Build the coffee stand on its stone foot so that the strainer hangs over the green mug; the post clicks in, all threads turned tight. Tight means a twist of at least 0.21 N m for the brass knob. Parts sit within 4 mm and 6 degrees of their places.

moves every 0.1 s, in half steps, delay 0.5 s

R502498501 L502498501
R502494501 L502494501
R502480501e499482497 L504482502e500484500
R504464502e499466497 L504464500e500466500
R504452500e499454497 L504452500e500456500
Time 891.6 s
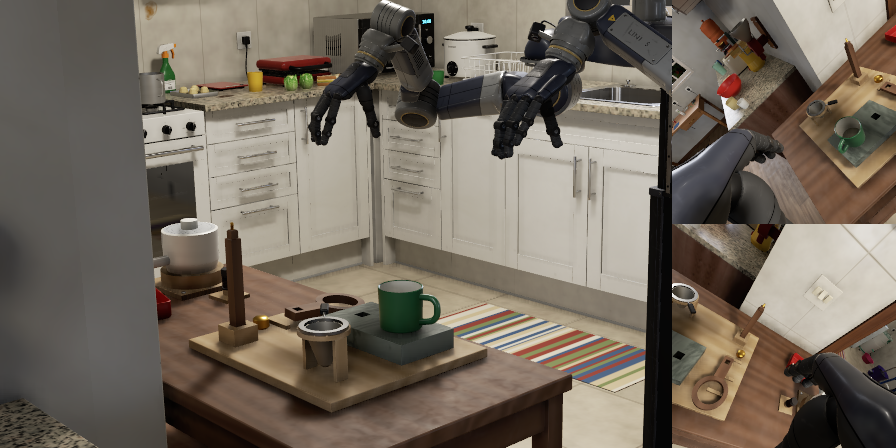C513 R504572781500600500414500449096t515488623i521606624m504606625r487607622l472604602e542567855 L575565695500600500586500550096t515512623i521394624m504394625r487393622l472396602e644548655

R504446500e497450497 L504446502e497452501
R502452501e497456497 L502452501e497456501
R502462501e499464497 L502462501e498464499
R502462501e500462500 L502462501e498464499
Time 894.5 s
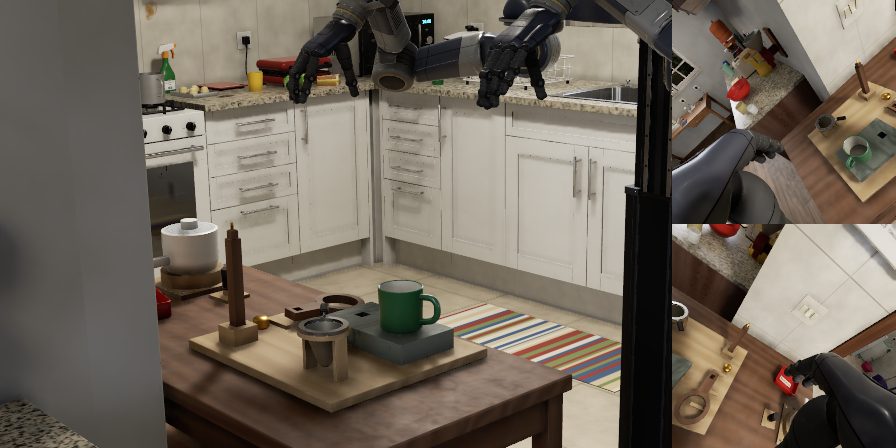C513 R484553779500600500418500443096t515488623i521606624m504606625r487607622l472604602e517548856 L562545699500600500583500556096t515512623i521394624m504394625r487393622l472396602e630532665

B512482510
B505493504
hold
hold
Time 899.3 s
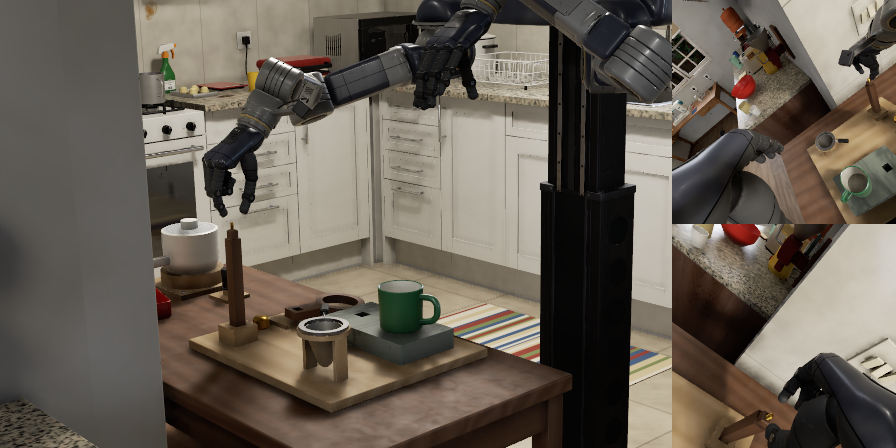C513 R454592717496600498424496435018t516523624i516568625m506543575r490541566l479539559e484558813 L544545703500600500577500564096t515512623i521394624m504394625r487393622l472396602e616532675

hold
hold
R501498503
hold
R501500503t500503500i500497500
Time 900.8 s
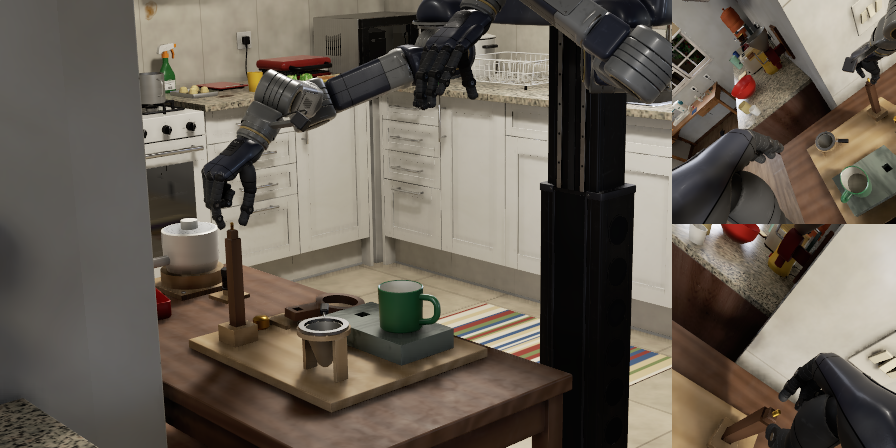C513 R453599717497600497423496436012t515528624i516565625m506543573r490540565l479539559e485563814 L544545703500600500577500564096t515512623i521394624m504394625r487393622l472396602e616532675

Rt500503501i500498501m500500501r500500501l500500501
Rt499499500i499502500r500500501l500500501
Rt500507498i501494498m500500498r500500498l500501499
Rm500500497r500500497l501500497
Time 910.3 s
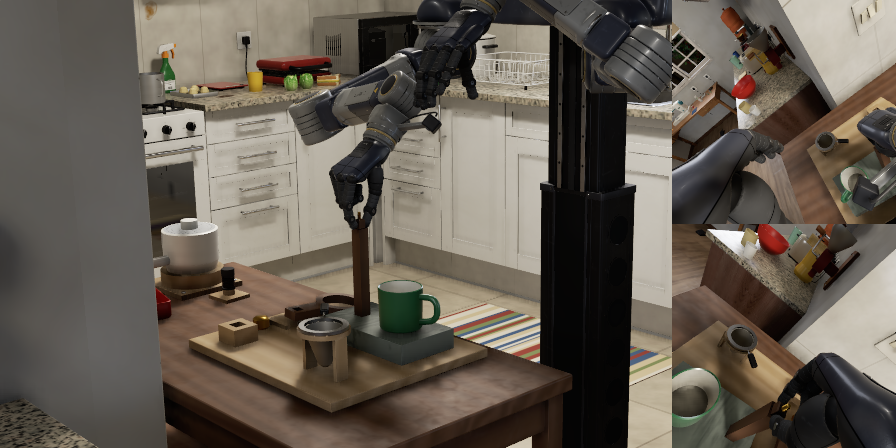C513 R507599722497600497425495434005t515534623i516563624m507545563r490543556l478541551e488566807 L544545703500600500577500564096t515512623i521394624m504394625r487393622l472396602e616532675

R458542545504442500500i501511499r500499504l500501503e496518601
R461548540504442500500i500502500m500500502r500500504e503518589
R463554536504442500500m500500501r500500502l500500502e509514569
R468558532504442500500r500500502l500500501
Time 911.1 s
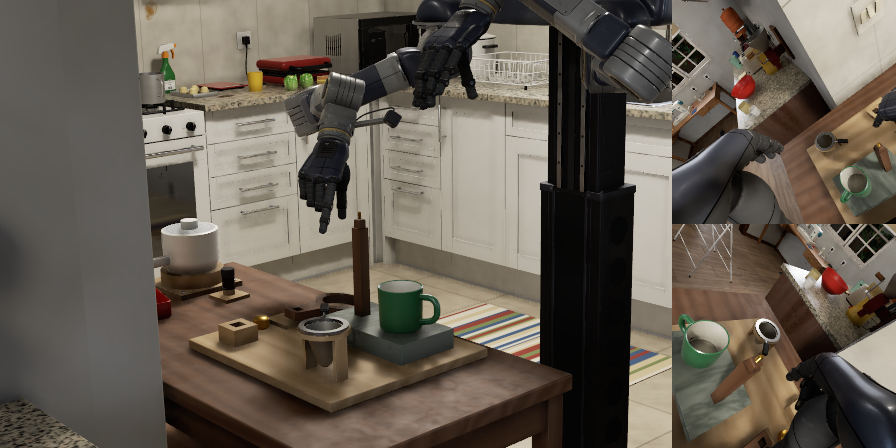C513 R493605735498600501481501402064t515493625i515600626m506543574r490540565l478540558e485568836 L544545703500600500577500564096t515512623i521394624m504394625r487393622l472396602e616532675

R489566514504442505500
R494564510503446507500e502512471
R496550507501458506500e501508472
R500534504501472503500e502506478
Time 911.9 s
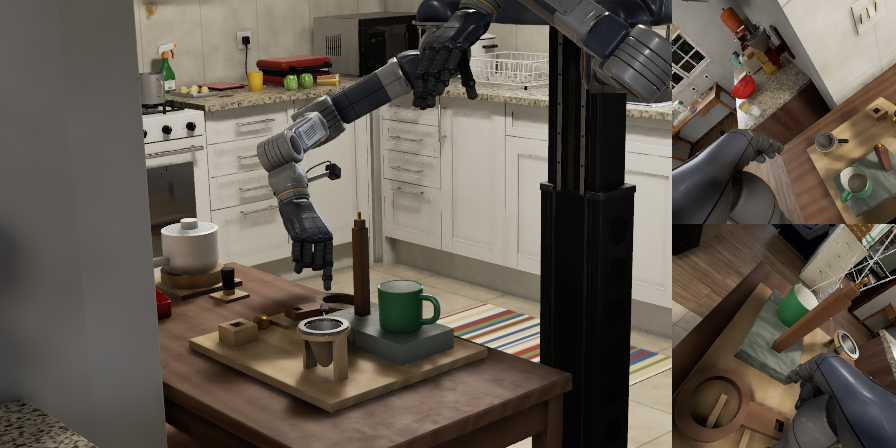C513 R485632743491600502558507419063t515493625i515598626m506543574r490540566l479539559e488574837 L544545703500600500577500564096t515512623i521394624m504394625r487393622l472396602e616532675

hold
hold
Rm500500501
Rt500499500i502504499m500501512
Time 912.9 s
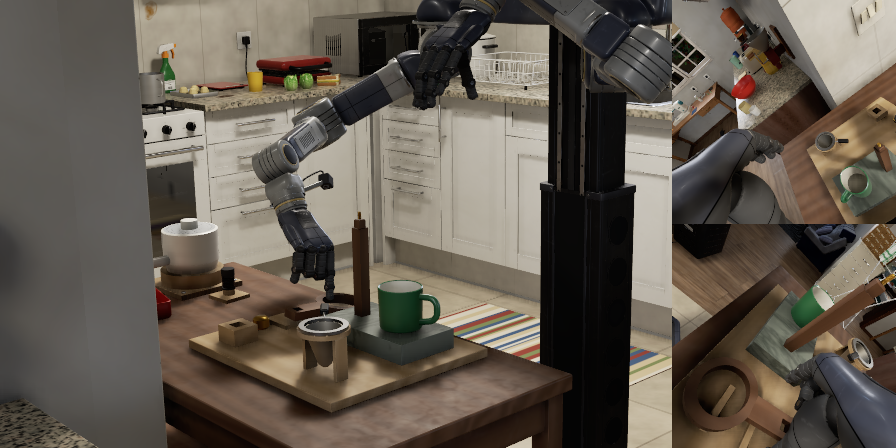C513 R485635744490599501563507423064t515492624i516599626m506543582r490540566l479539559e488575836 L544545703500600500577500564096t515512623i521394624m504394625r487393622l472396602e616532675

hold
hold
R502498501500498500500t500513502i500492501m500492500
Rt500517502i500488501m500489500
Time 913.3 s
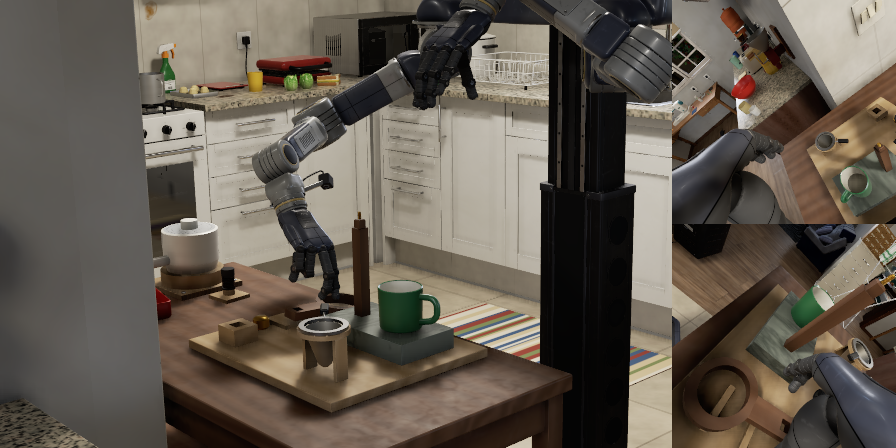C513 R485634744490599501563507423096t515488623i523605624m506597627r490540566l479539559e488575836 L544545703500600500577500564096t515512623i521394624m504394625r487393622l472396602e616532675

Ri500487500m500489500
R502500501t500510500i500489500m500489500
Rt500509499i500489500m500488500
Rt500510499i500488500m500488500
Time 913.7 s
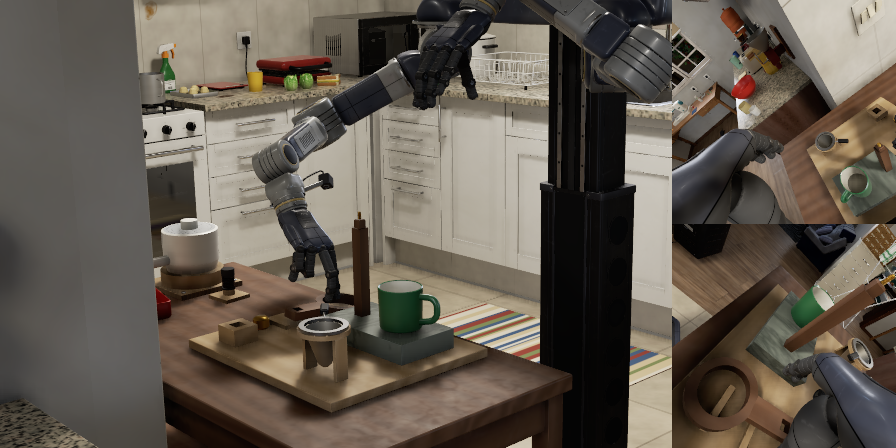C513 R485634744490599501564507423096t515490624i524603625m506604626r490540566l479539559e488575836 L544545703500600500577500564096t515512623i521394624m504394625r487393622l472396602e616532675

Rt500509500i500490500m501488500
Rt500504500i500499500m500498500
Rt500501500i500497500m500497500
Rt500502500i500497500m500497500
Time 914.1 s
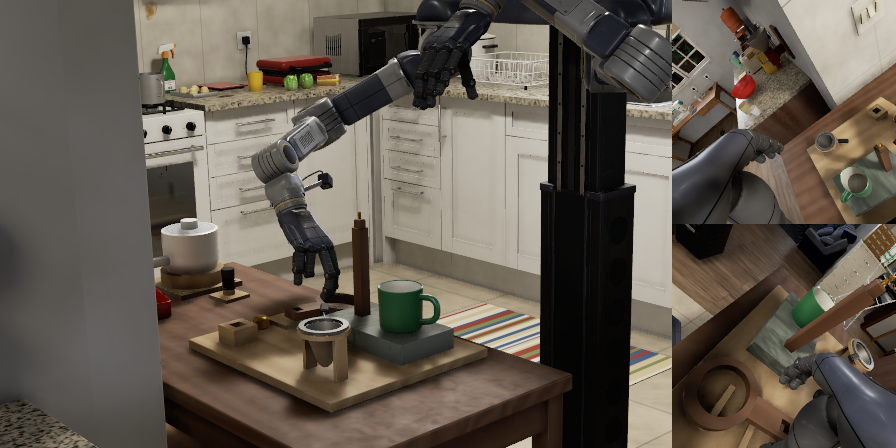C513 R485635743490599501564507423065t515508625i524587626m506588626r490540566l479539559e488575835 L544545703500600500577500564096t515512623i521394624m504394625r487393622l472396602e616532675

Rt500509499i499493499m500493498r500500498l500500498
Rt500502500i500498500m500498500r500500499l500499500
Ri500501500r500500501l500500501
R502500501r500500501
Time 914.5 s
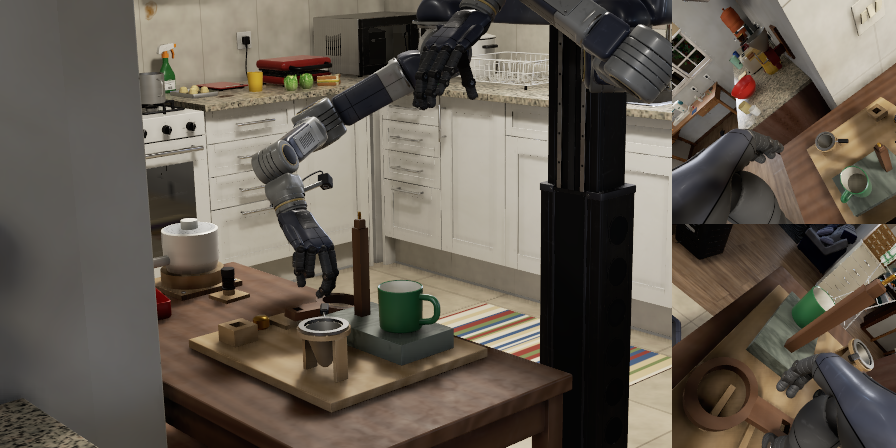C513 R485635743490599501564507423049t515515624i524579626m506580626r490540566l479539559e488575835 L544545703500600500577500564096t515512623i521394624m504394625r487393622l472396602e616532675

R503510502
R503522502t500499500
R503532502502500501500
R502536501
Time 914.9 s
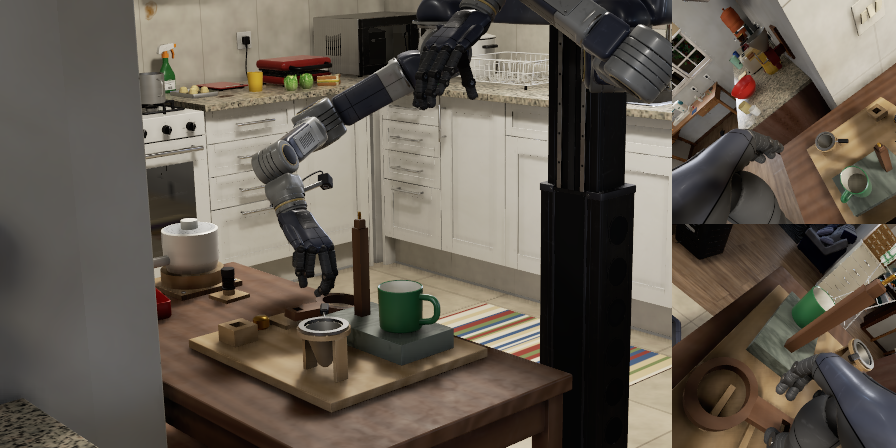C513 R485635743490599501564507423041t515519624i524575625m506576625r490540566l479539559e488575835 L544545703500600500577500564096t515512623i521394624m504394625r487393622l472396602e616532675

R502532501
R503524502
R503514502
hold
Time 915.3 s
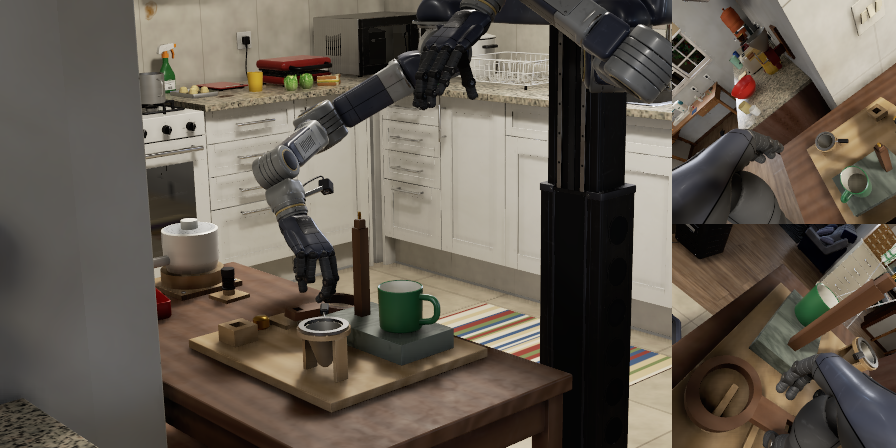C513 R485640744490599502564508424044t515517624i524576625m506576626r490540566l479539560e489577835 L544545703500600500577500564096t515512623i521394624m504394625r487393622l472396602e616532675

hold
Rt500504500i500496500m500495500
Rt500505500i500495500
Rt500505500i500495500m500494500
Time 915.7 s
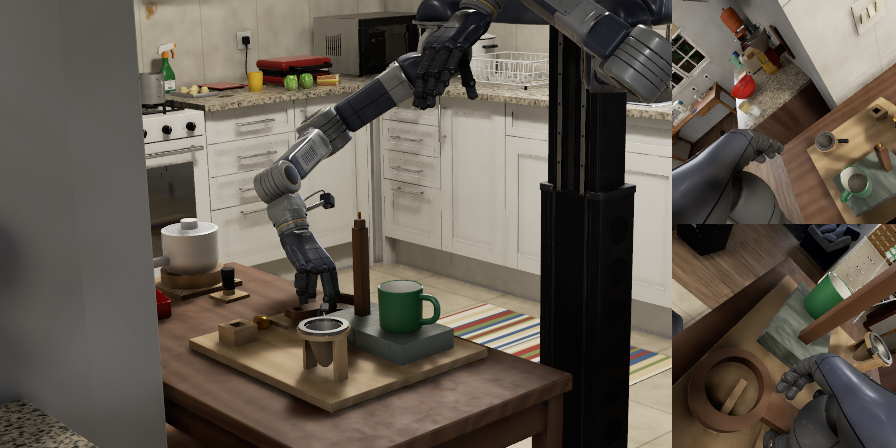C513 R486645744490599502564508424044t515517624i524576625m506576626r490540566l479539560e491579834 L544545703500600500577500564096t515512623i521394624m504394625r487393622l472396602e616532675

Rt500504500i500495500m500494500
Rt500504500i500495500m500494500
Rt500504500i500495500m500494500
Rt500499500i500495500m500500499
Rt500504499i500498499m500497498
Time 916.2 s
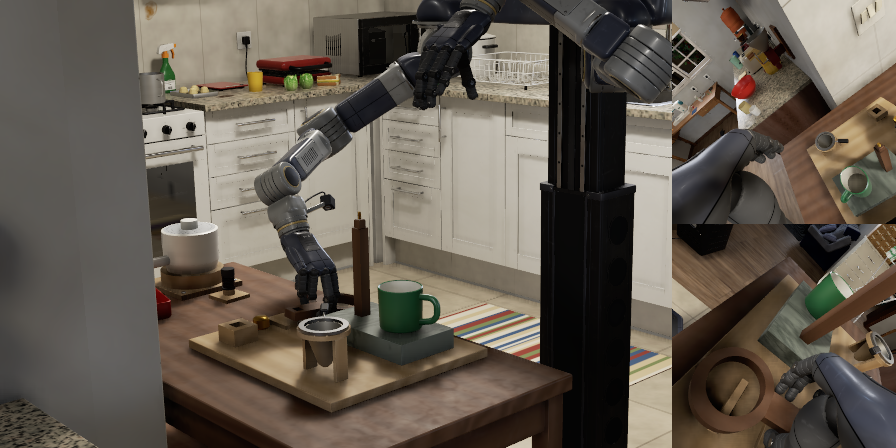C513 R486645744490599502564508423035t515522624i524572625m506571626r490540566l479539560e491579834 L544545703500600500577500564096t515512623i521394624m504394625r487393622l472396602e616532675

Rt501512498i499496499m500494498r500500498l500500498
Rt502520495i499494498m500491497r500500497l501500497
R501498503500498500500t502520495i499492498r500500497
Rt501520495i499491498m500490497r500500497l501501497
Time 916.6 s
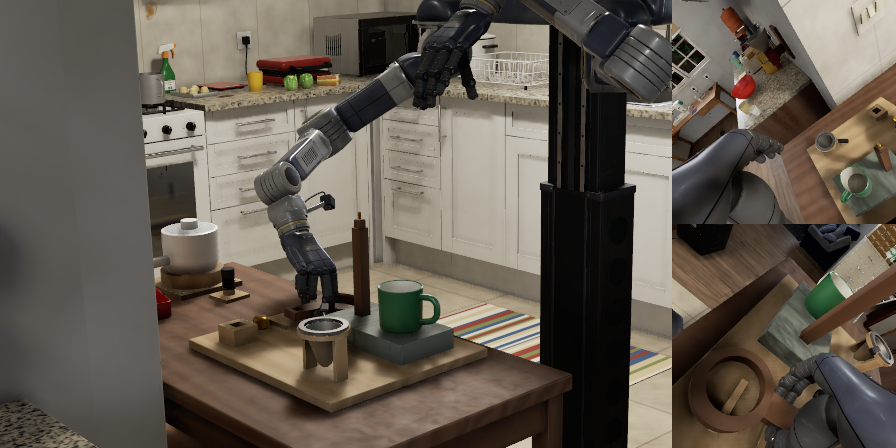C513 R486645744490599502564508423029t515523625i524567626m506567626r490540566l479539560e491579834 L544545703500600500577500564096t515512623i521394624m504394625r487393622l472396602e616532675

R502498501500498500500r500500497
R502498501500500500500r500500497l500500498
Rr500500497l500500498
hold
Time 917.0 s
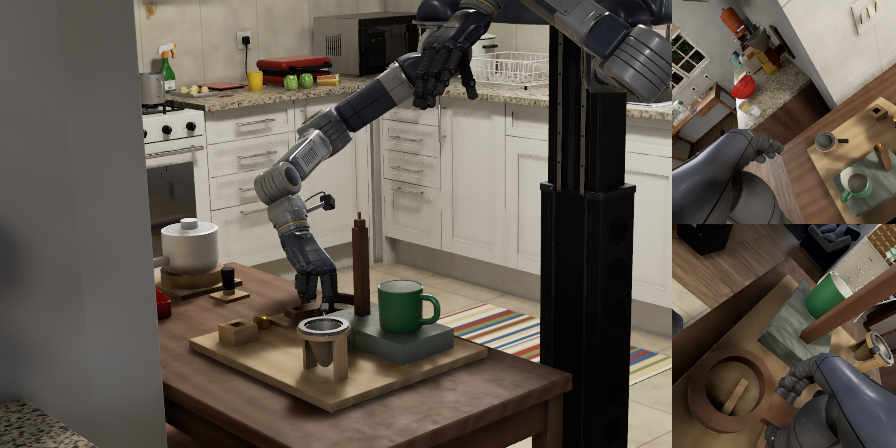C513 R486645744490599502564508424027t516524624i524567625m506566625r490540564l479539558e491579834 L544545703500600500577500564096t515512623i521394624m504394625r487393622l472396602e616532675

Rr500501497l500501498
hold
hold
R502482501500502500500r500501498l500501498e492488502 L515506491e529500499
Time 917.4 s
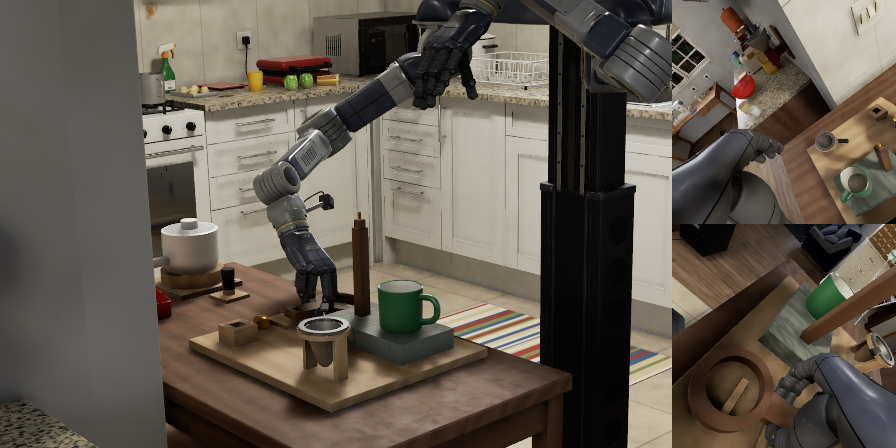C513 R485645744490599502565508424027t515525624i524567626m507566626r490540561l479540555e491579834 L544545703500600500577500564096t515512623i521394624m504394625r487393622l472396602e616532675

R504462500500508500500 L531516477e562500499
R509436501498524499500 L551530459e606500504
R515416502499542497500m499490496r499502499 L568542443e631510516
R524406503499554497500 L580550436e632540526
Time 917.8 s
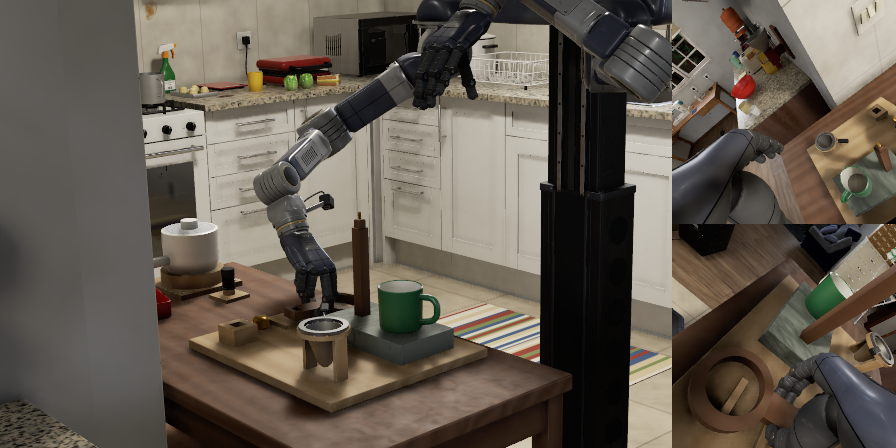C513 R486644744490599502564508424027t515525624i524567626m507566626r490541557l478541552e491579834 L544545703500600500577500564096t515512623i521394624m504394625r487393622l472396602e616532675

R534404502499558497500 L582556433e617570535
R543404499498560496500 L580562432e605582547
R549408493498560496500 L577564433
R555412487498560496500 L567566441e564592556
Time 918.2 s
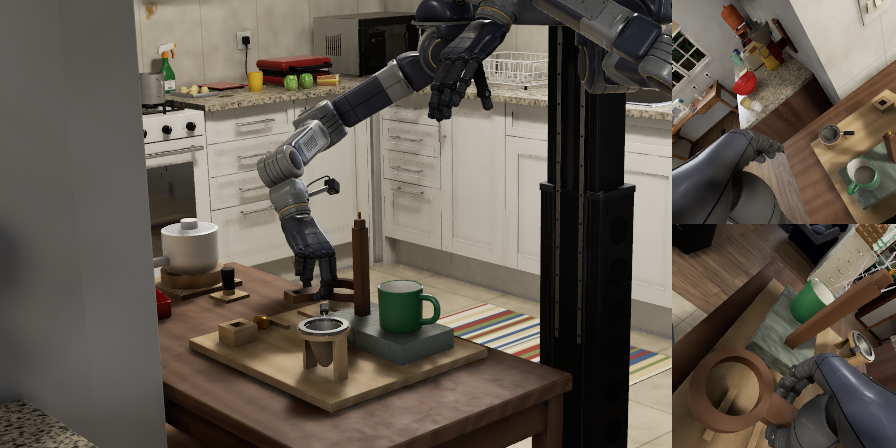C513 R487629744491600503545507411027t515525624i524567626m507566626r490543556l478542551e489575839 L556553693500600500577500564096t515512623i521394624m504394625r487393622l472396602e637532677

R560418479496560495500 L557566453e546586555
R562424465496560495500 L538554469
R557430453498560496500 L518540486
R547440435497560498500 L508522495
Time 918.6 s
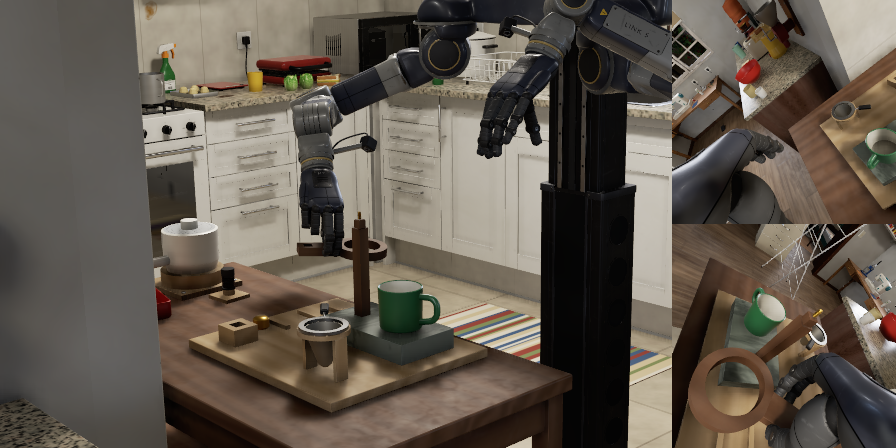C513 R496611743494600505508505400027t515525624i524567626m506566625r490543556l478542551e486567843 L571565679500600500577500564096t515512623i521394624m504394625r487393622l472396602e661549687

R537452422496558500500
R525470419496554500500
R511488425496548500500
R503508453496532500500
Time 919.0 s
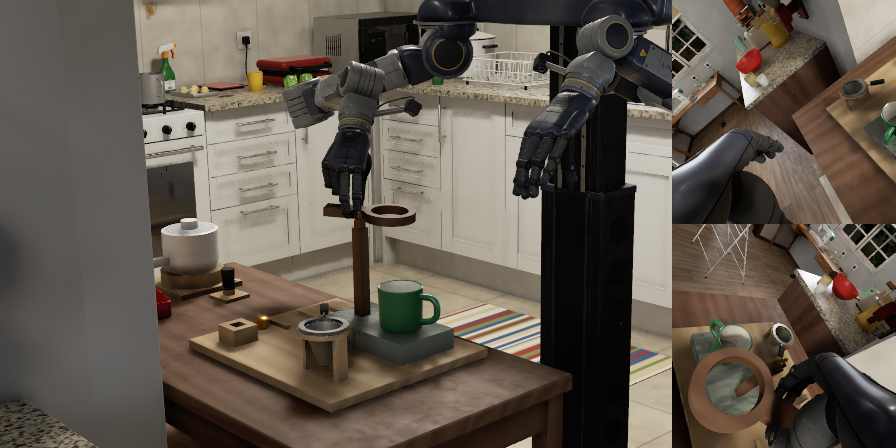C513 R509594736499600503465503407027t515525624i524567626m506566625r490543556l478542551e482561826 L579577672500600500577500564096t515512623i521394624m504394625r487393622l472396602e668563696

R500520481498516499500e512502477
R498516499
hold
hold
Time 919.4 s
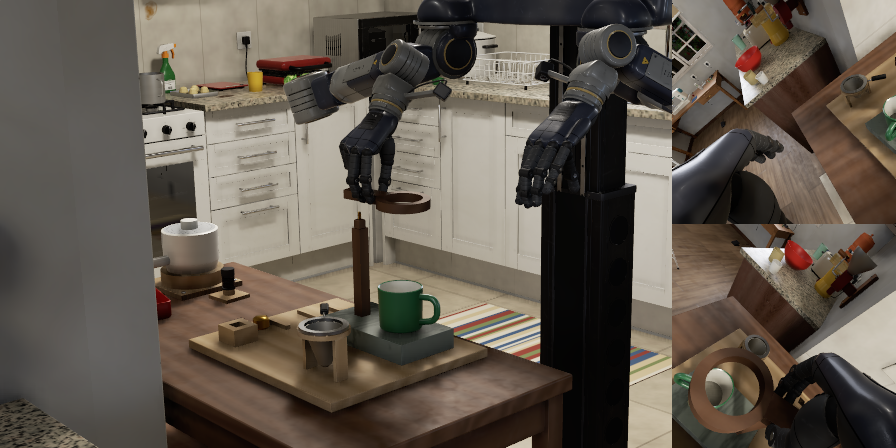C513 R514588718500600501430501428027t515525624i524567626m506566625r490543556l478542551e488556799 L580578671500600500577500564096t515512623i521394624m504394625r487393622l472396602e668564697

hold
hold
hold
L500498504
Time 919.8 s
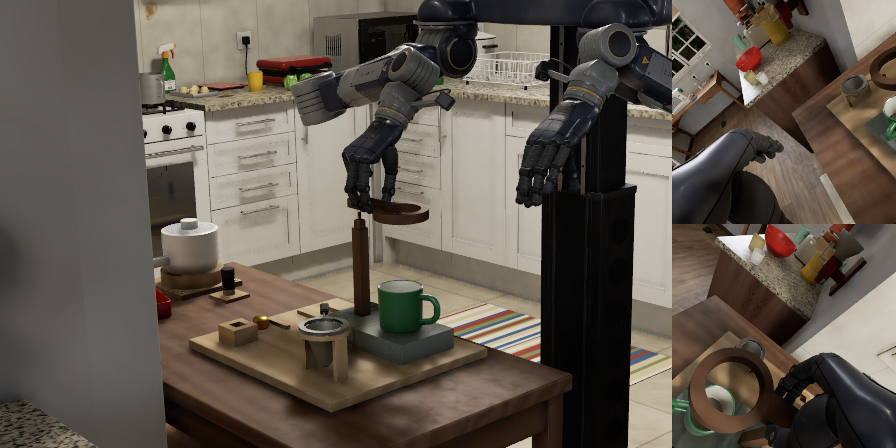C513 R514591715500600500425501434027t515525624i524567626m506566625r490543556l478542551e489556796 L580578672500600500577500564096t515512623i521394624m504394625r487393622l472396602e668564697

L500496507
hold
hold
hold
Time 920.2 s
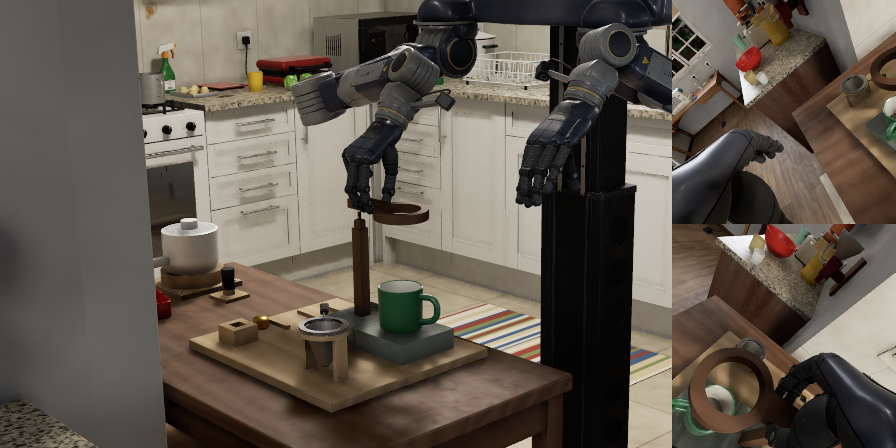C513 R514591715500600500425501433027t515525624i524567626m506566625r490543556l478542551e489556796 L580578671500600500577500564096t515512623i521394624m504394625r487393622l472396602e668564697

R501502503
R499506502497500501500
R498508503
R498508503497500501500
R498508503
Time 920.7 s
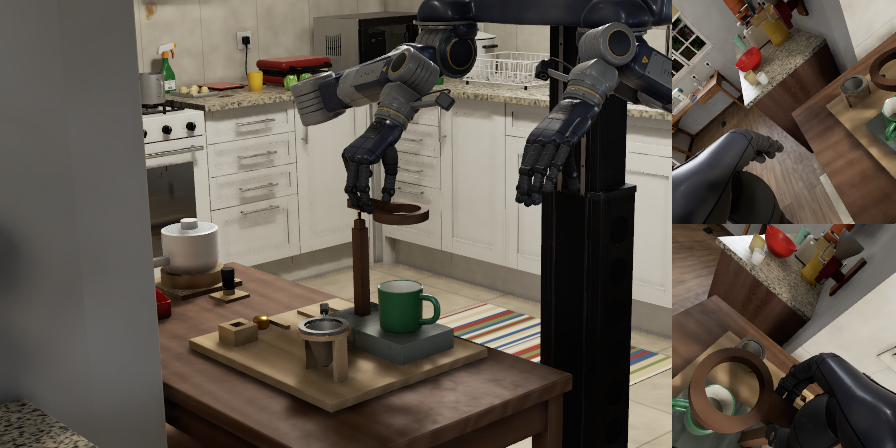C513 R514591715500600500425501433027t515525624i524567626m506566625r490543556l478542551e489556796 L580578672500600500577500564096t515512623i521394624m504394625r487393622l472396602e668564697

R498508503498500499500
R501508503498500499500
R501508503
R501510503
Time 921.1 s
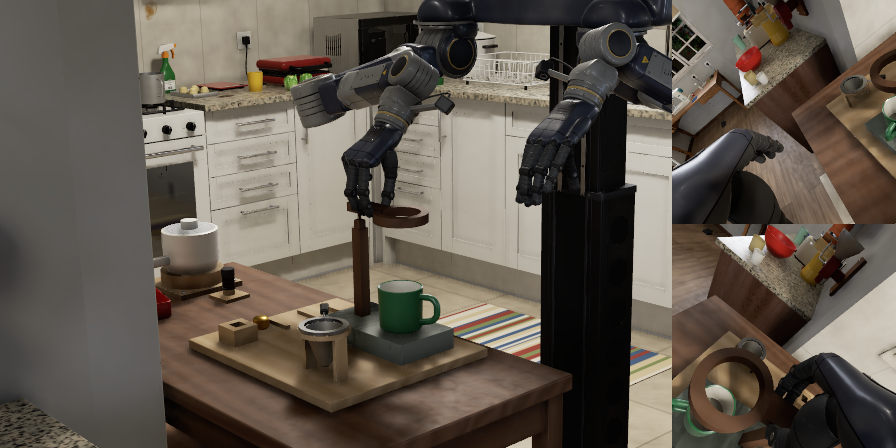C513 R514593715500600499425499433027t515525624i524567626m506566625r490543556l478542551e489558797 L580578672500600500577500564096t515512623i521394624m504394625r487393622l472396602e668564697

R501510503
R501508503
R500508504
R500508504
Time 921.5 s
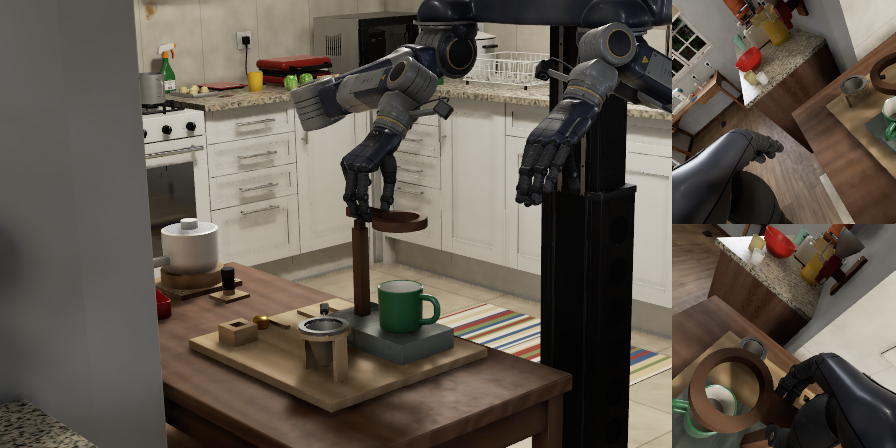C513 R513595715501600498425499433027t515525624i524567626m506566625r490543556l478542551e489559798 L580578672500600500577500564096t515512623i521394624m504394625r487393622l472396602e668564697

R501508503
R501510503
R501510503
R501506503
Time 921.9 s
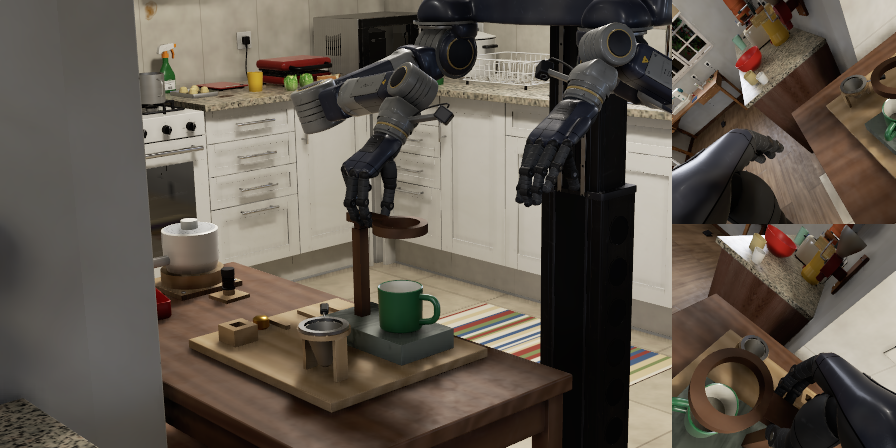C513 R513597715500600498425499433027t515525624i524567626m506566625r490543556l478542551e490560798 L580578672500600500577500564096t515512623i521394624m504394625r487393622l472396602e668564697

Ri499491497m499491497
hold
hold
R500500504498498499500t501510498i500495499m500495499
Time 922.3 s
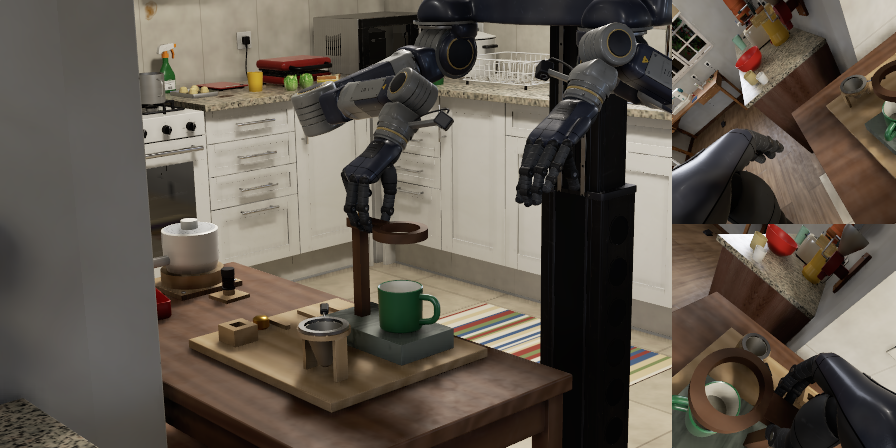C513 R513599715500600498425499433027t515525624i524566626m506566625r490543556l478542551e490562799 L580578672500600500577500564096t515512623i521394624m504394625r487393622l472396602e668564697

Rt501500500i500500501m501500500
Rt500499500i500502500m500501500
R501496503t500498500i500503500m500503500
R501480503t500497500i500504500m500504500e497482493
R495462504499498502500t500493500i500507500m500508500r500499502l500499501
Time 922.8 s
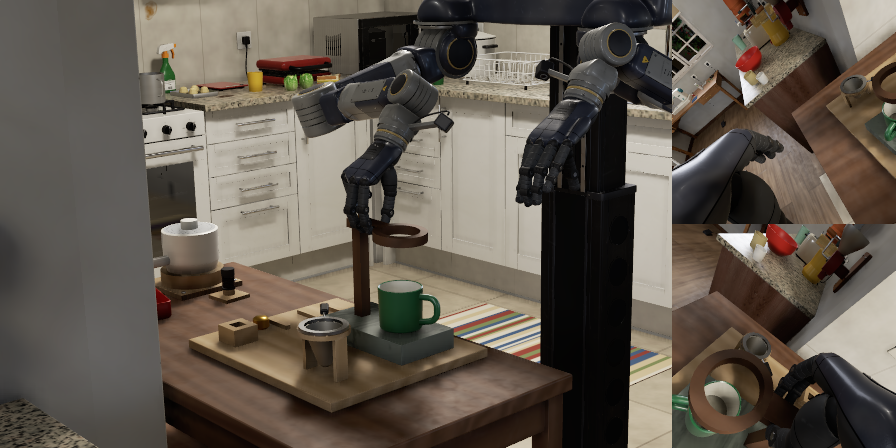C513 R513600715501600498426499433027t515524624i524566625m506566625r490543556l478542551e490562799 L580578672500600500577500564096t515512623i521394624m504394625r487393622l472396602e668564697

R475450513500484500500t500495500r501496503l501497503
R449448522500468500500t499500500i500502500m500502500r500499505l500499504
R419466532500458500500r500499504l501499503
R400492539500454500500t500502500i500499500r500500506l500501504e473504604
